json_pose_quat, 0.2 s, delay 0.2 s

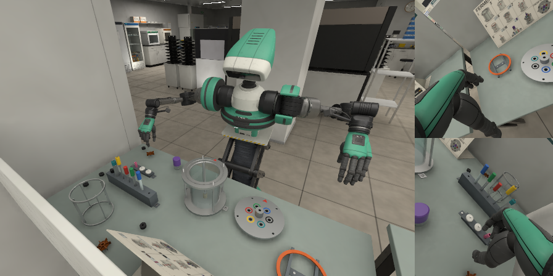R 361 -449 144, 1 2 -100, 98 21 2, 29, tips 15 16 125, 15 77 126, 6 44 74, -10 40 66, -21 39 60. L 339 440 263, 0 0 -100, -100 0 0, 96, tips 15 12 123, 21 -106 124, 4 -106 125, -13 -107 122, -28 -104 102. Base. Camera 1018 256 703, -76 -40 -51, -46 89 -1
{"right": {"position": [0.361, -0.449, 0.144], "rotation": [0.000, -0.630, -0.777, -0.010], "gripper": 0.029, "thumb": [0.015, 0.016, 0.125], "index": [0.015, 0.077, 0.126], "middle": [0.006, 0.044, 0.074], "ring": [-0.010, 0.040, 0.066], "little": [-0.021, 0.039, 0.060]}, "left": {"position": [0.339, 0.440, 0.263], "rotation": [0.002, 0.706, -0.708, 0.001], "gripper": 0.096, "thumb": [0.015, 0.012, 0.123], "index": [0.021, -0.106, 0.124], "middle": [0.004, -0.106, 0.125], "ring": [-0.013, -0.107, 0.122], "little": [-0.028, -0.104, 0.102]}, "base": [0.000, 0.000, 0.000]}

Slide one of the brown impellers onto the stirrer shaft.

{"right": {"position": [0.321, -0.517, 0.096], "rotation": [-0.005, -0.605, -0.796, -0.003], "thumb": [0.015, 0.016, 0.124], "index": [0.015, 0.078, 0.126], "little": [-0.021, 0.039, 0.059]}, "left": {"position": [0.340, 0.440, 0.263]}}
